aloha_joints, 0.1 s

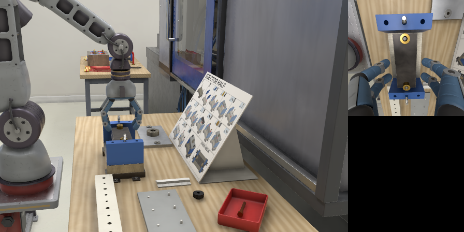R joints 2 -9 135 0 54 -2, 611 -8 986, 0 0 -100, 100 -1 0, 67, tips 18 -42 146, 18 42 147, -18 42 147, -18 -41 146. Torso joints 322. Base. Camera 504 -1166 1353, 23 93 -28, 97 -23 2
[0.030, -0.156, 2.358, 0.004, 0.935, -0.027, 0.53, 0.018, -0.042, 0.146, 0.018, 0.042, 0.147, -0.018, 0.042, 0.147, -0.018, -0.041, 0.146, 0.322, 0.000, 0.000, 0.000]

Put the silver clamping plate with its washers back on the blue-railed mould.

[-0.053, -0.158, 2.259, 0.004, 1.039, 0.056, 0.57, 0.018, -0.044, 0.146, 0.018, 0.045, 0.146, -0.018, 0.045, 0.146, -0.018, -0.045, 0.146, 0.322, 0.000, 0.000, 0.000]
